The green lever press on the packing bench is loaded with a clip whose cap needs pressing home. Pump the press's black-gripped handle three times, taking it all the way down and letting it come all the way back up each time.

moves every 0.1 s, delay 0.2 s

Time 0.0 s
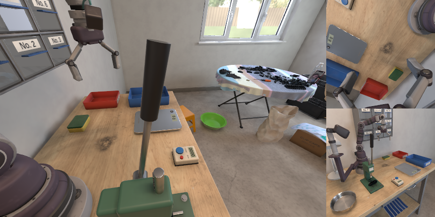C533 R458526330499600505440503420092e436492288

hold
R505498494501497499500
R512496484502493496500
R520493472502488493500
R526492461502484491500
R529490455502482489500
R529490452502482488500
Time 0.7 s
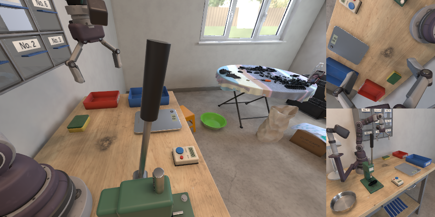C533 R463524324504600507449508415092e435491285

R529489452500482487500
R528489453499482487500
R527489455498483486500
R527490458497483486500
R526491462496484485500
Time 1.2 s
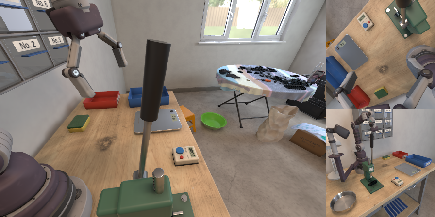C533 R476520303519597513477518404092e429491276

R526491467495484485466
R525491472494485485500
R525492478493485485500
R524493484493486485500
R521494490493488486500
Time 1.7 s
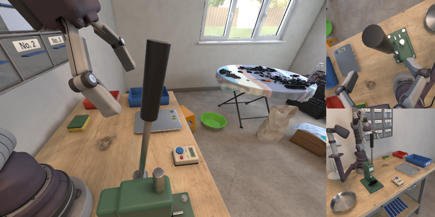C533 R487516288537592515506514401086e428491275

R517496494494491489500
R513497497495494492500
R508498499497496495500
hold
hold
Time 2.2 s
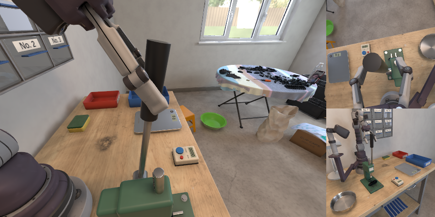C533 R496514284550585514522503403058e430491278

R500500500500500499500
hold
hold
R500500500500500500487
R500500501
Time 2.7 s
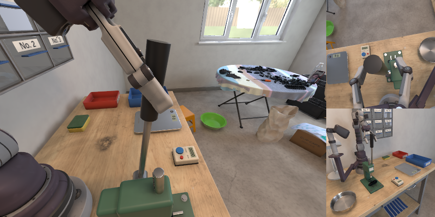C533 R496514284552584514524502403058e429491279

R500500502500500500460
R500500502500500500460
R500500501500500500460
R500500500500500500460
hold
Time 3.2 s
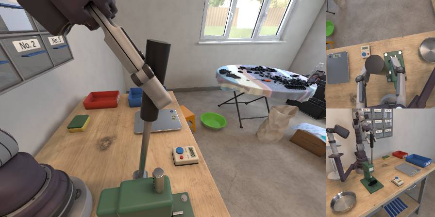C533 R496514285552584514524502403032e429491279

hold
hold
hold
R501500500
R510502501501500500500
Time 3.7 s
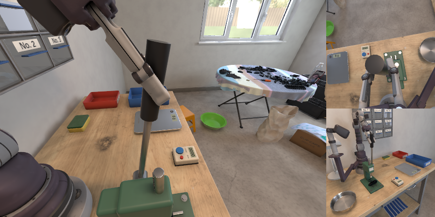C533 R496514285552584514524502403023e429491279

R521505503501500501500
R536511505502500501500
R546518506503501501500
R552527507503501501500
R553534507503502501500
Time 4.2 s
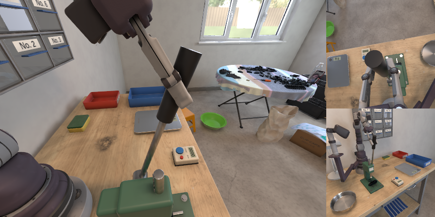C533 R505516286550585515523503403023e435491278

R550541507503502501500
R546546507503503501500
R540551506503503501500
R535554505502503500500
R527553504502503500500
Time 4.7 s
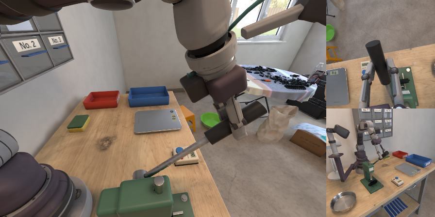C533 R527533289548586517520508402024e456497279

R521550503501503500500
R514541502501503500500
R510532502
R507522501
R505512501500501500500
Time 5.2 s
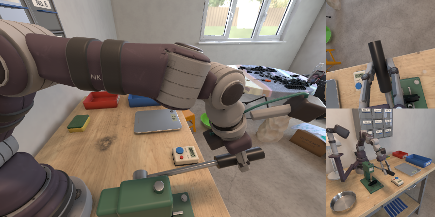C533 R536556290547587517516510402023e467506281

R503496501500500499500
R500483500500499499500
R496465499500498498500
R490452499499498498500
R481445498499497498500
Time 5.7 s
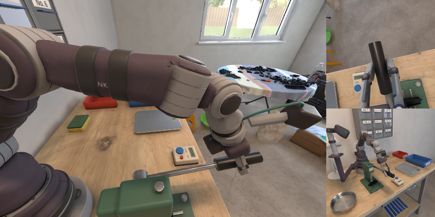C533 R536556291548586517516511402023e468507281

R474443497499497498500
R466446496498497499500
R459450495497497499500
R453455494497498499500
R449461493497498499500
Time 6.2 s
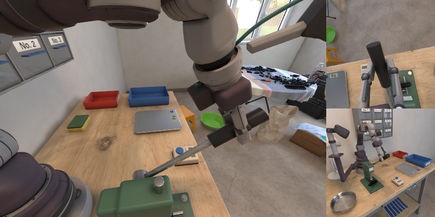C533 R524529289550585517521508403023e454496279

R448469493497498500500
R450477493497498500500
R458485494497499500500
R466490495
R477495497
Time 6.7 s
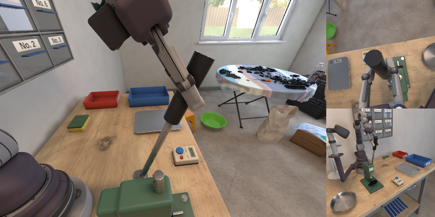C533 R504516286551584516524504403023e438491278

R487498498499500500500
R503501500500500500500
R518505502501500501500
R535512505502500501500
R546519506503501501500
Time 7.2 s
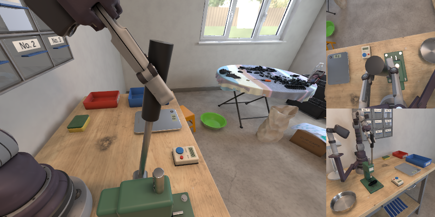C533 R498514285551585515524502403023e430491279

R552527507503501501500
R553535507503502501500
R551542507503503501500
R546548506503503502500
R540553506502503501500
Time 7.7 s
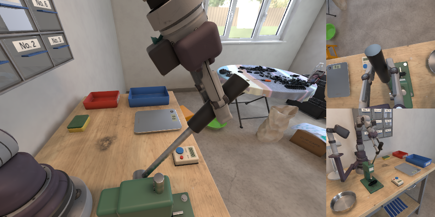C533 R519524288550585517522506403023e448493278

R534556505502503501500
R526556504502503501500
R519552503501503501500
R513543502501503500500
R508533501
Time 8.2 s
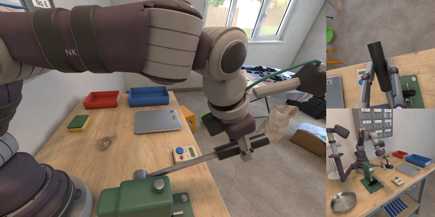C533 R534548290548586517517510402023e464503280

R505522501500501501500
R504514500500501502500
R503507500
hold
hold
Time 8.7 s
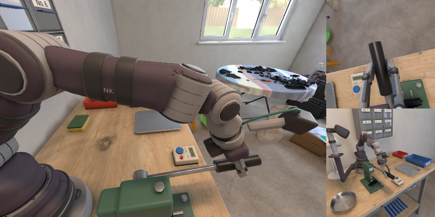C533 R537559291547587516515510402023e468508281

R501495500500500499500
R500483500500499498500
R495465499500498497500
R489452498500498498500
R481445497499497499500
R474443496498497499500
R466445495498497499500
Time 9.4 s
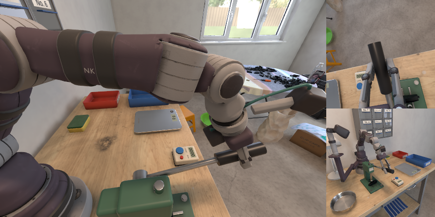C533 R535549290549585517517510402023e465504280

R460449495498497499500
R453454494497498499500
R449460493497498499500
R448468493497498499500
R451476493497499500500
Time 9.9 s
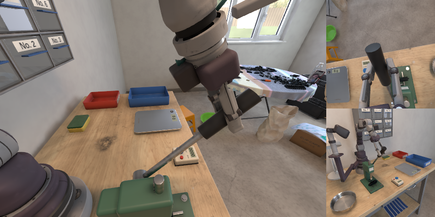C533 R520525288550585517522507403023e450495278

R458484494497499500500
R467489495
R477494497498500500500
R487497498
R503500500
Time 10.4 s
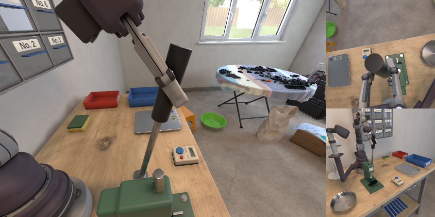C533 R500515286551584515524503403023e433491279

R518504502501500501500
R535511504502501501500
R546518506503501501500
R552527507503502501500
R553535507503502501500
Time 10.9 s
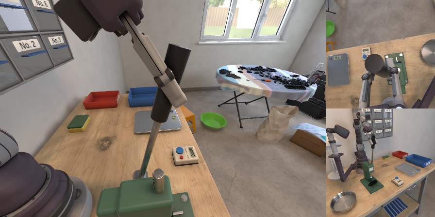C533 R503516286550585515524503403023e436491278

R550542507503502501500
R546548506503503501500
R539553505503503501500
R533556505502503501500
R525556504502503501500
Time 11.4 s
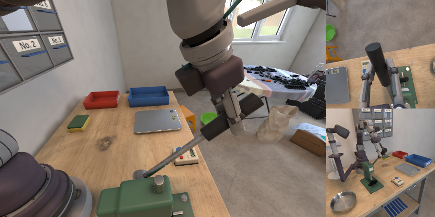C533 R525531289549586517521508402023e456497279

R519552503501503500500
R512543502500503500500
R507533501500502500500
R504522500500501501500
R502513500500501502500
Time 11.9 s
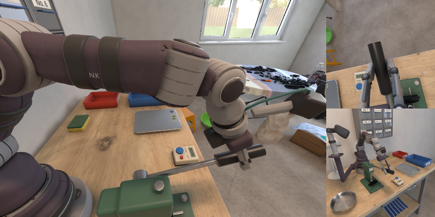C533 R536555291548586517516510402023e467506281

R501497500500500501500
R499484500500499499500
R495465499500498498500
R489452498500498498500
R481445497499497498500
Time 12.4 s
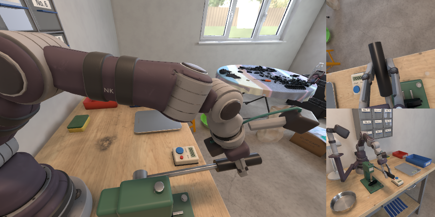C533 R537558291547586516515510402023e468508281

R474443496499497498500
R467445495498497499500
R460449494498497499500
R454454494497498499500
R450460493497498499500
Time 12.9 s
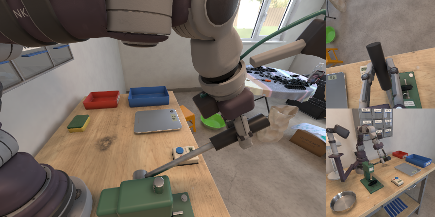C533 R528535289550585518520509402023e458499279

R449467493497498499500
R451475493497499500500
R458482494497499500500
R467488495
R478493497498500500500
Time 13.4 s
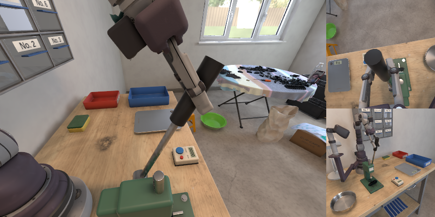C533 R507517287551584516524505403023e439491278

R486495498
hold
R496498499
R498498499
hold
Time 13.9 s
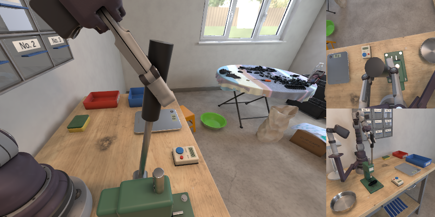C533 R497514285551585515524502403023e431491279

hold
R500500500500500500500
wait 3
R500500500500500500515
hold
hold
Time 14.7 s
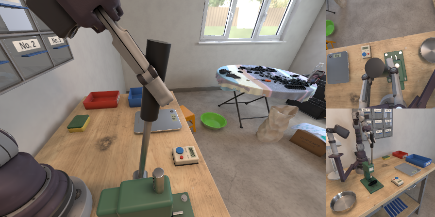C533 R497514285551585515524502403023e431491279

hold
hold
hold
R499500500500500500540
R493496498500500499540
R485491495500500499540
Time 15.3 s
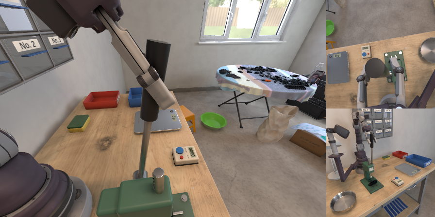C533 R497514285551585515524502403038e431491279

R474486493500500500540
R467483491500500500540
R467484491500500500540
R472487491500500500535
R481493494
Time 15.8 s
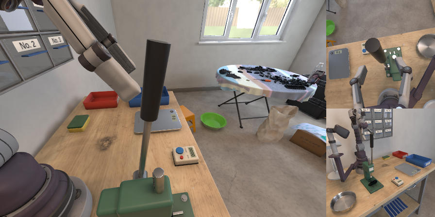C533 R487509283552584515524502403062e426491277

R491497497500500501500
hold
hold
hold
hold
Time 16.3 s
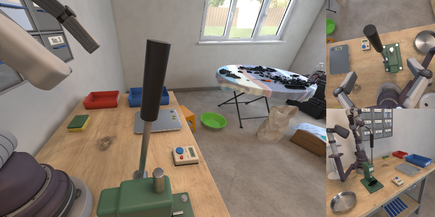C533 R481507281551585515524502403092e421492273

hold
hold
hold
hold
hold
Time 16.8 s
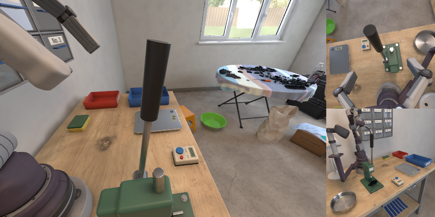C533 R481507281551585515524502403092e422492273

hold
hold
hold
hold
hold
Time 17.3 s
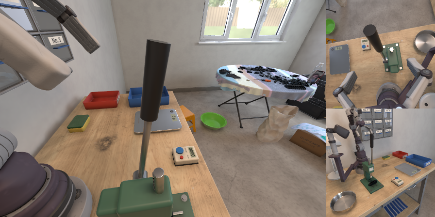C533 R481507281551585515524502403092e422492273

done
